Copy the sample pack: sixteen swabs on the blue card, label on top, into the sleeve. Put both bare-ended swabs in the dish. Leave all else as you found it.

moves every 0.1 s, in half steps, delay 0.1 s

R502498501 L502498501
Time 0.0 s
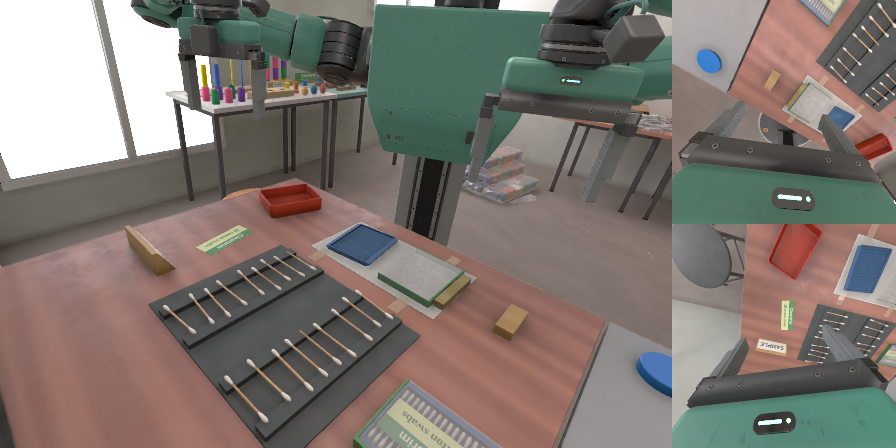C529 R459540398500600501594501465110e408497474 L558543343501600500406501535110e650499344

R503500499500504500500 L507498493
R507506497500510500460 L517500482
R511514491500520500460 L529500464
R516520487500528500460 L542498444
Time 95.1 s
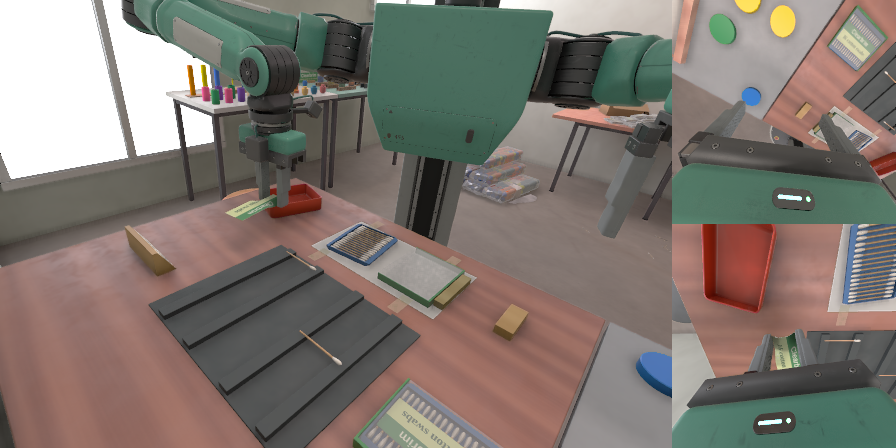C529 R480578397500600501582501443034e411500455 L579543313501600500406501535110e664502348

R599502503e544480404
R599506503498502499500e552488403
R598512504499504497500e556498405
R594518502e564502406
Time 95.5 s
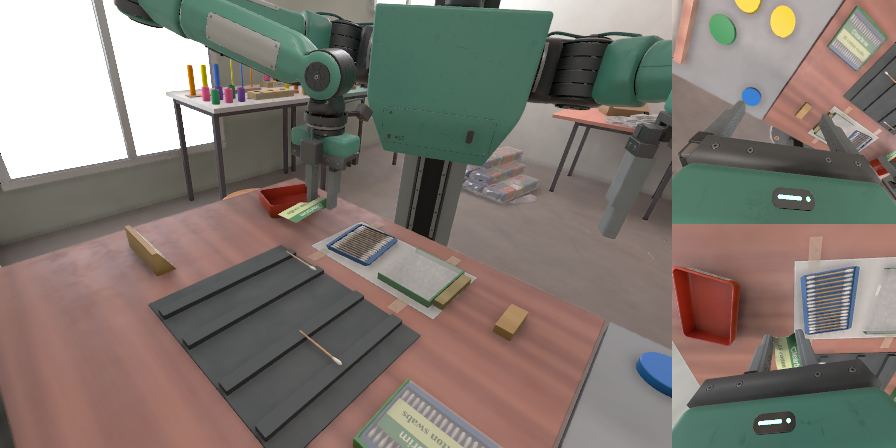C529 R501578397499600500581501441034e421496434 L579543313501600500406501535110e664502348

R588526501500502500500e568512408
R578532501e562520421
R553534504e542524447
R527532503e521524471
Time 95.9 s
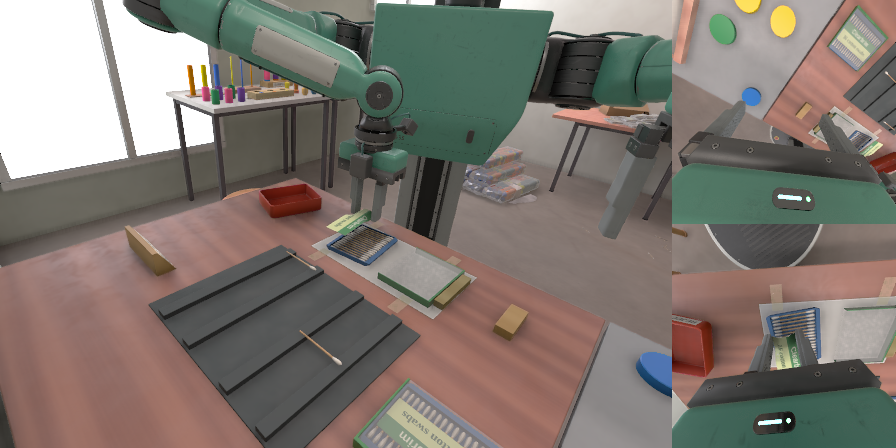C529 R521584397499600501580501439034e436498414 L579543313501600500406501535110e664503348

R508530503e506522487
R501526503e502520494
R499514502e499512497
hold
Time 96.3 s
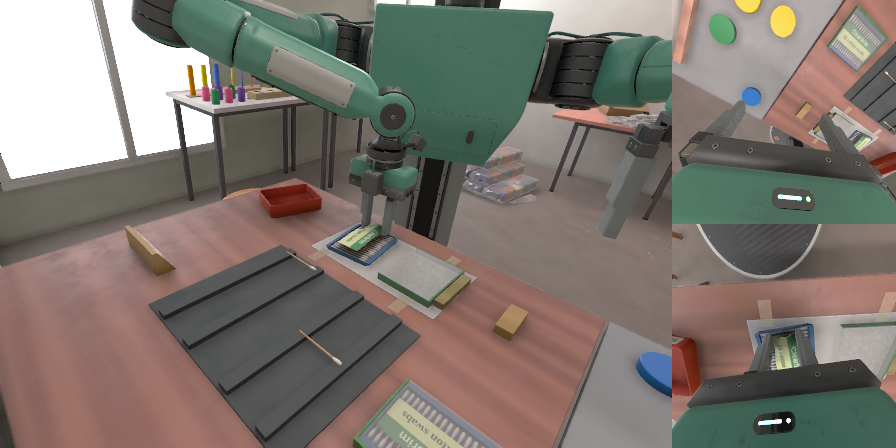C529 R525591397499600501580501439034e439502409 L579543313501600500406501535110e664503348

hold
hold
R499498502500500500514
hold
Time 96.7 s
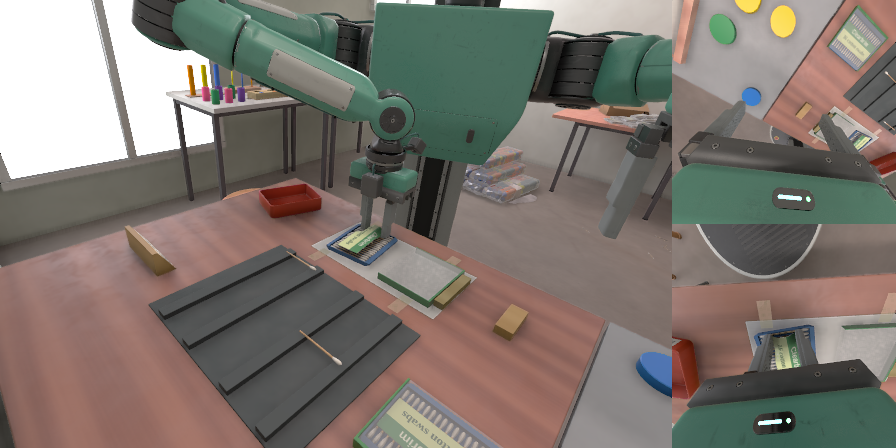C529 R525591397500600501580501439034e439503409 L579543313501600500406501535110e664502348

hold
hold
R501496503498504499500
R499490502498510499500
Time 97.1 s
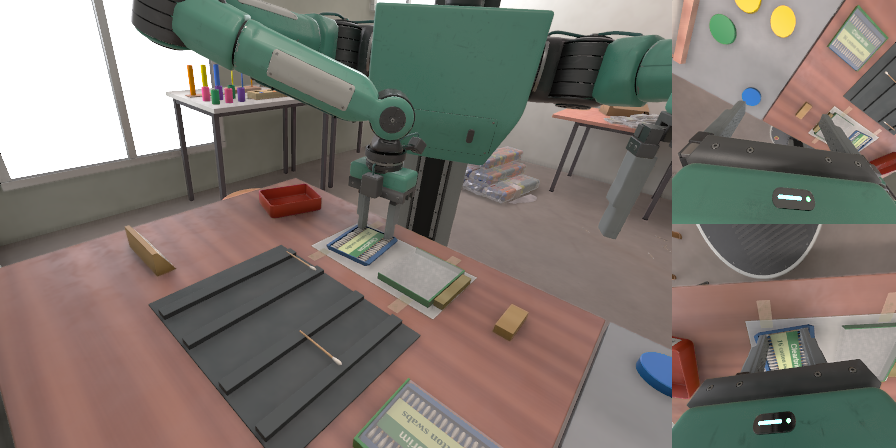C529 R525591397500600501579501439048e439503409 L579543313501600500406501535110e664502348

R496488502500518500540
R496488502500528500540
R496490502500536500540
R493492503500538500540
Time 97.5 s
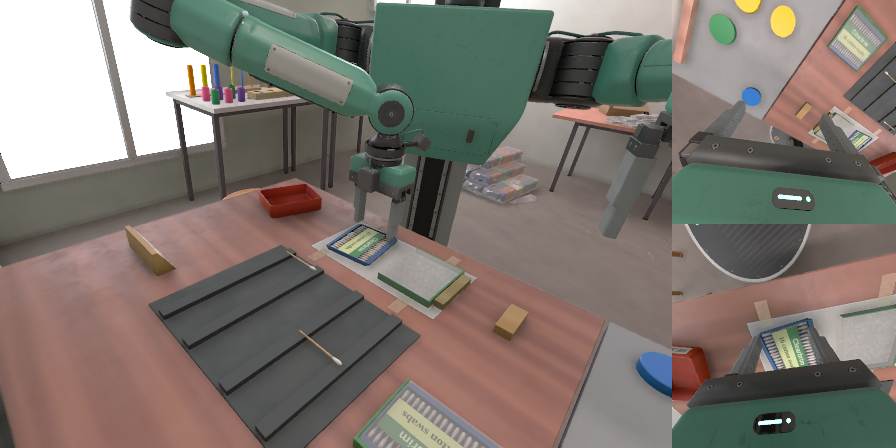C529 R524589397500600500568500426080e438502410 L579543313501600500406501535110e664502348

R492494502500538500522
R490494501500538500500e492494509
R487494501500536500500
R487496501500536500500
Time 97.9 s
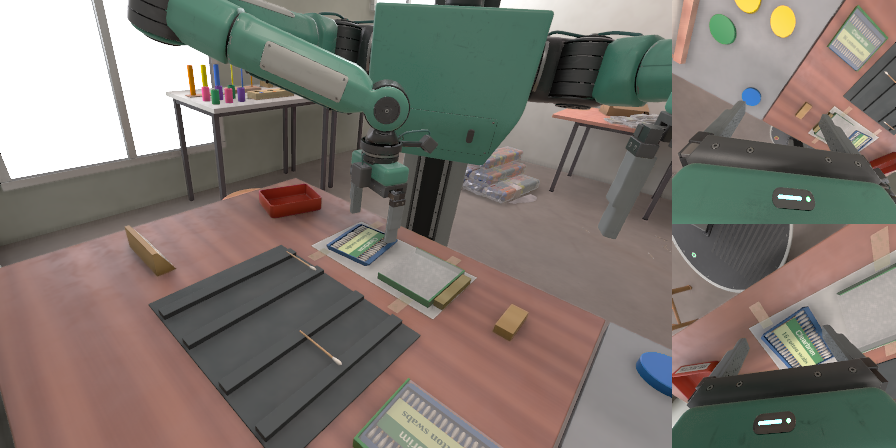C529 R522588397500600501543501410110e436501412 L579543313501600500406501535110e664502348

R489498502498538499500
R487496501498538499500
R484496502500536500500
R484498502500538500500
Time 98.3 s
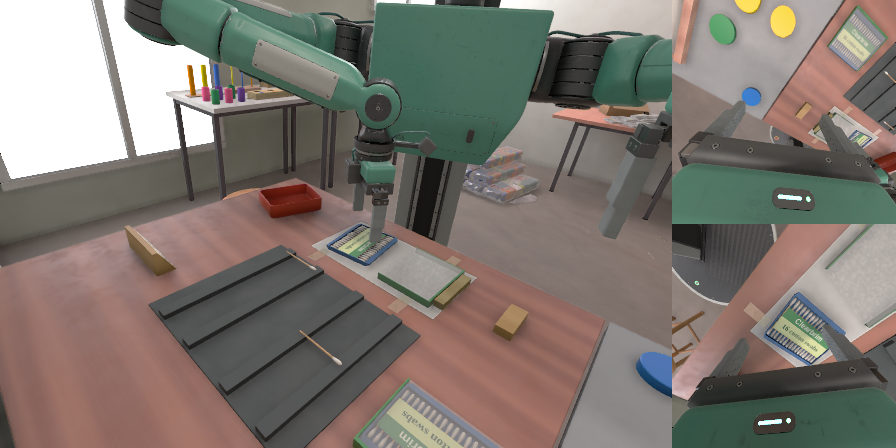C529 R519587397500600500516500401110e434502414 L579543313501600500406501535110e664502348

R483500503500538500500e488498514
R482500502500536500500
R480498501500536500500
R480500501500538500500
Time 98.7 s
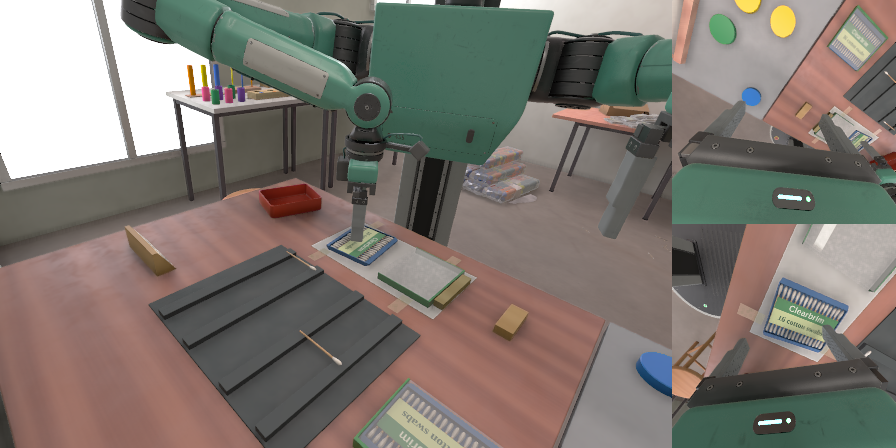C529 R516587397500600500487500401110e431501418 L579543313501600500406501535110e664502348

R479502503500538500500
R479504503500536500500
R477504502500536500500
R477506502500534500500
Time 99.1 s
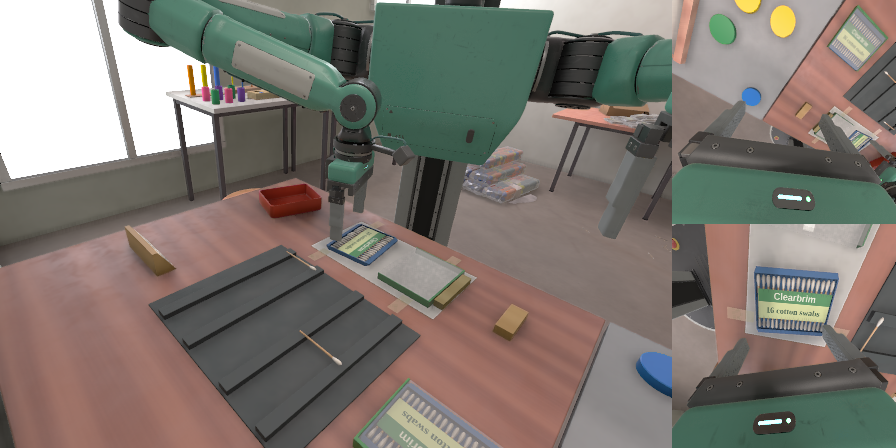C529 R511588397500600500459501409110e427503422 L579543313501600500406501535110e664502348

R480508501499530502500e488502514
R484512502499522502500
R490510501500512500500
hold
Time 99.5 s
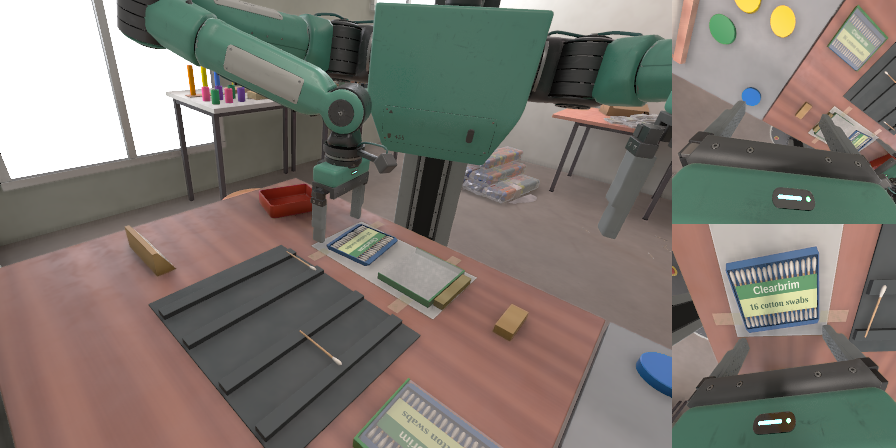C529 R507590397500600500441500419110e424504425 L579543313501600500406501535110e664502348

hold
hold
R502506504
R508514503
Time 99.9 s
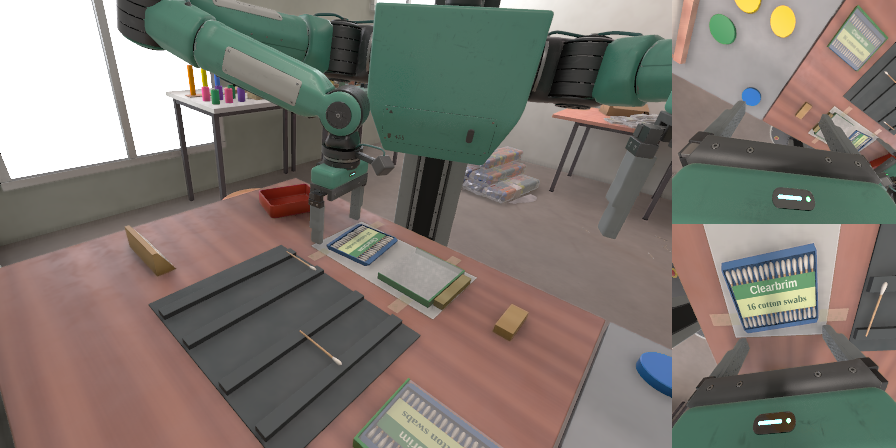C529 R507591397500600500441500420110e424505426 L579543313501600500406501535110e664502348

R520510492500502500500
R530502479
R523498484
hold
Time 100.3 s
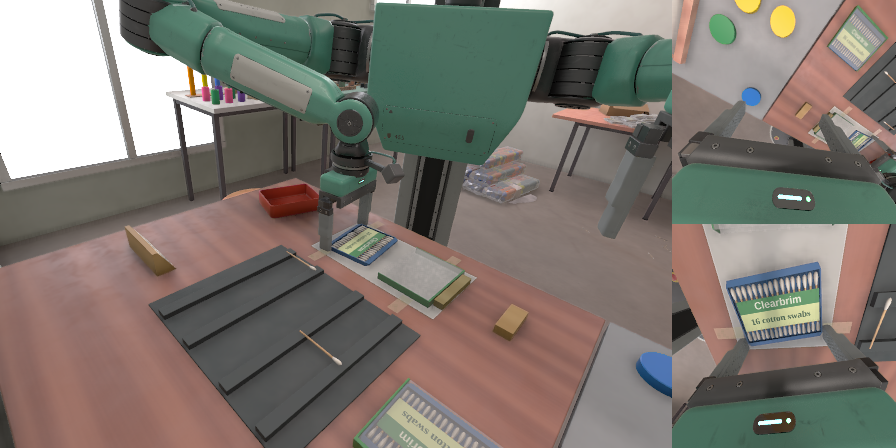C529 R511593394500600501440500420110e427506421 L579543313501600500406501535110e664502348

hold
R498498503498500499497
hold
R502500501500500500497
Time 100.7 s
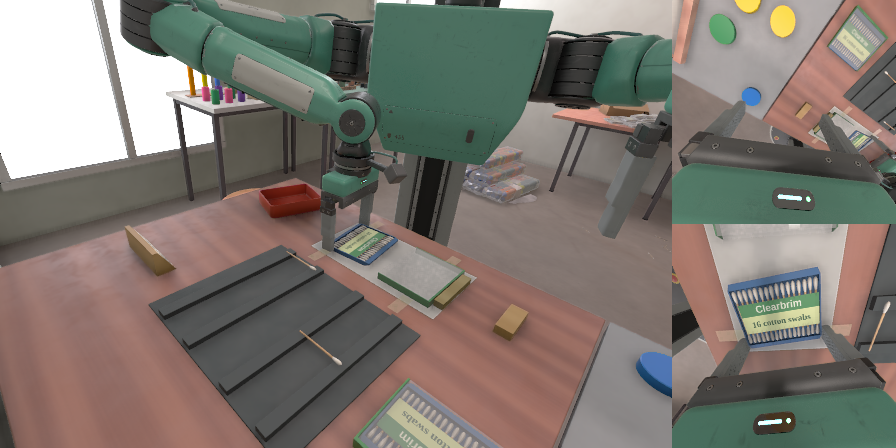C529 R511593394500600500440500420107e428506420 L579543313501600500406501535110e664502348

hold
hold
R503498499499502502496
R508498496499506502509
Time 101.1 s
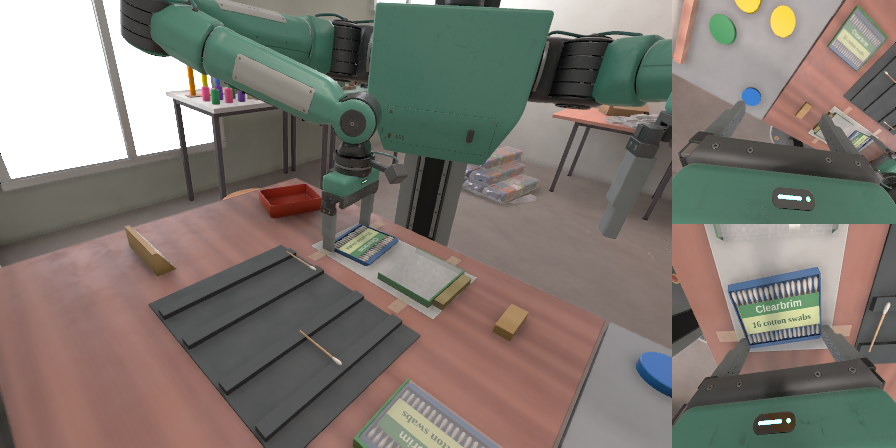C529 R512593394500600500440500420106e428506420 L579543313501600500406501535110e664502348

R519498486500512500500
R525498480500516500500
R520498487500514500500
R512498493500510500500e513496487
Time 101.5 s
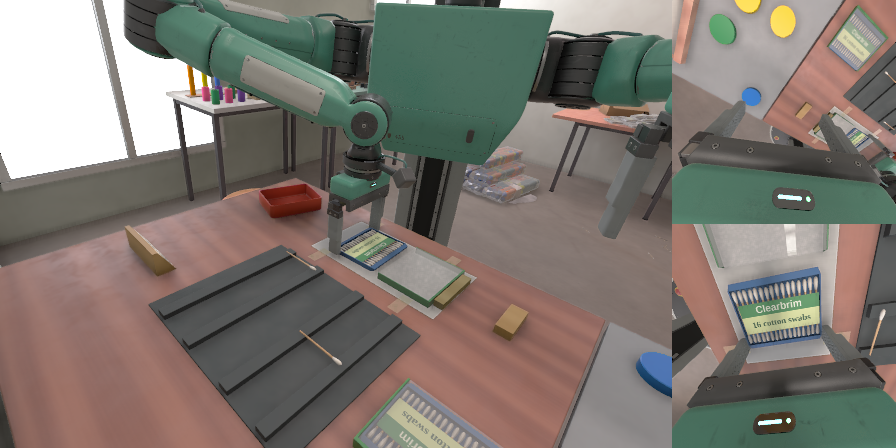C529 R516593391499600500432500426106e431507416 L579543313501600500406501535110e664502348

R504498498
R502498501
hold
hold
R507500493
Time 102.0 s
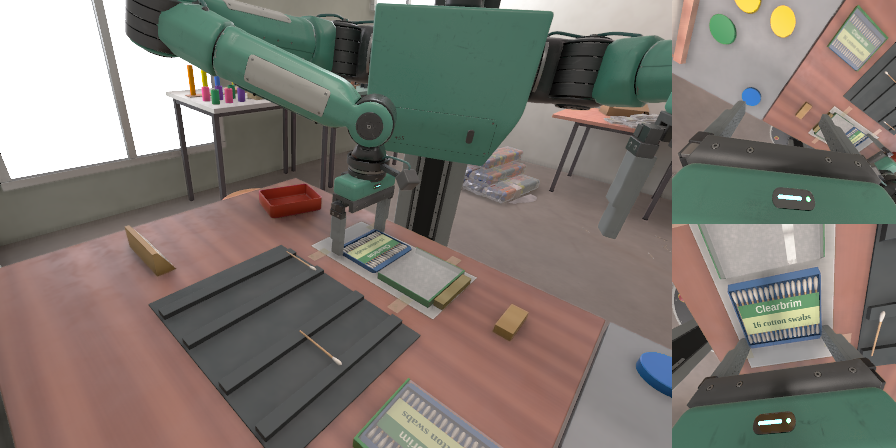C529 R517592390499600500430500428107e433506414 L579543313501600500406501535110e664503348

R515498484
R522498478
R528498473
R539498463498498499500
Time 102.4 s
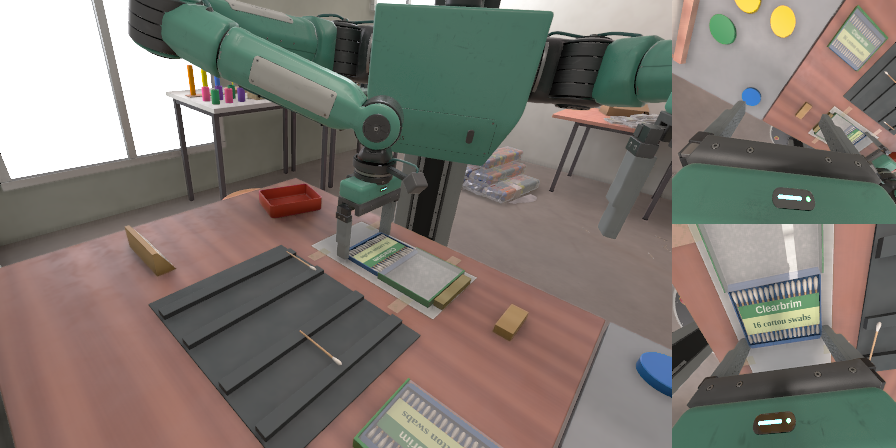C529 R520592387499600501430500428107e436506411 L579543313501600500406501535110e664503348

R546498459
R539500466
R523498479
R508498491
